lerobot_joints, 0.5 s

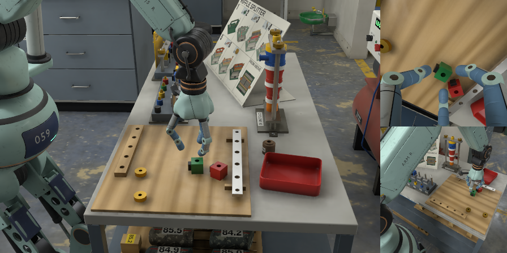R joints -1 38 94 1 41 -22, 517 13 78, -2 1 -100, 92 39 -1, 48, tips 0 -32 147, 27 16 146, -28 16 147. Torso joints 270. Base. Camera 861 -841 634, -34 81 -48, 93 37 -3
{"j1.pos": -1.1, "j2.pos": 37.8, "j3.pos": 93.7, "j4.pos": 0.5, "j5.pos": 41.4, "j6.pos": -22.1, "grip.pos": 33, "thumb_x.pos": 0.0, "thumb_y.pos": -32.0, "thumb_z.pos": 146.7, "index_x.pos": 27.4, "index_y.pos": 15.5, "index_z.pos": 146.3, "middle_x.pos": -27.7, "middle_y.pos": 15.8, "middle_z.pos": 146.6, "t1.pos": 270.1, "forward.pos": 0.0, "left.pos": 0.0, "turn_left.pos": 0.0}

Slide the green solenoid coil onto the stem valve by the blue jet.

{"j1.pos": -0.1, "j2.pos": 40.2, "j3.pos": 92.8, "j4.pos": 0.4, "j5.pos": 39.3, "j6.pos": -22.1, "grip.pos": 33, "thumb_x.pos": 0.0, "thumb_y.pos": -31.3, "thumb_z.pos": 146.7, "index_x.pos": 27.4, "index_y.pos": 15.6, "index_z.pos": 146.2, "middle_x.pos": -26.9, "middle_y.pos": 15.2, "middle_z.pos": 146.3, "t1.pos": 270.1, "forward.pos": -0.1, "left.pos": -0.1, "turn_left.pos": 0.0}
